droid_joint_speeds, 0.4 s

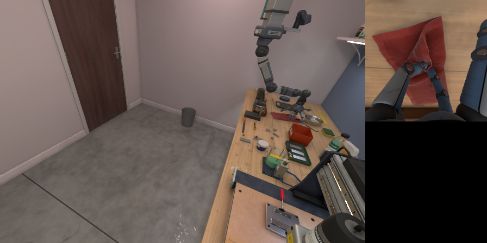R joints 28 27 74 0 -102 129, 399 -216 822, 0 0 -100, -92 -39 0, 3, tips 0 -7 147, 115 0 129, 0 12 148, -115 0 129. Torso joints 492. Base. Camera -706 -1451 1503, 5 83 -56, 100 1 10

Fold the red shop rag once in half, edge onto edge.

[-0.01, 0.01, -0.02, 0.00, 0.01, 0.01, 1.00, 0.000, 0.016, -0.012, -0.016, 0.000, 0.013, 0.000, -0.027, -0.016, 0.016, 0.000, 0.013, 0.000, 0.000, 0.000, 0.000]
